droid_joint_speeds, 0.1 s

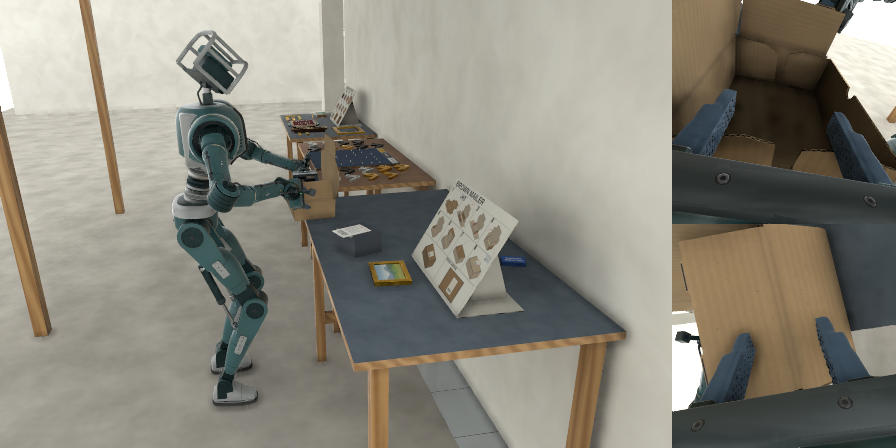R joints 7 69 -37 130 68 -23 57, 378 -141 916, 48 74 -48, 0 -55 -84, 55. L joints 27 49 -51 93 -37 56 -100, 408 99 903, 0 -99 -11, -100 0 0, 81. Torso joints 410. Base. Camera 172 -2210 1567, 14 93 -34, 99 -16 -2

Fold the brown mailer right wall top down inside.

[0.48, -0.78, -0.21, 0.06, -1.13, -1.44, 0.53, 0.50, 0.00, 0.00, 0.00, 0.00, 0.00, 0.00, 0.00, 0.25, 0.001, 0.000, 0.000, 0.00]
